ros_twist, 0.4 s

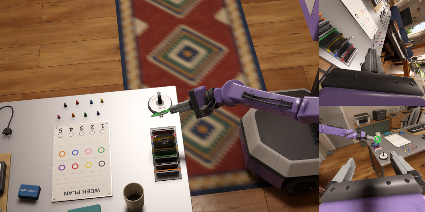R 479 -71 298, 29 92 -26, 95 -29 4, 94. L 616 335 147, 90 -11 -41, 22 -71 66, 1. Camera 693 1364 1602, -2 -58 -81, -100 9 -4

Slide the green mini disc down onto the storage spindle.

right_twist: {linear: {x: 0.000, y: 0.000, z: 0.000}, angular: {x: 0.00, y: 0.00, z: 0.00}}
right_gripper: {position: 0.094}
left_twist: {linear: {x: -0.002, y: -0.129, z: -0.028}, angular: {x: -0.66, y: -0.12, z: 0.26}}
left_gripper: {position: 0.000}
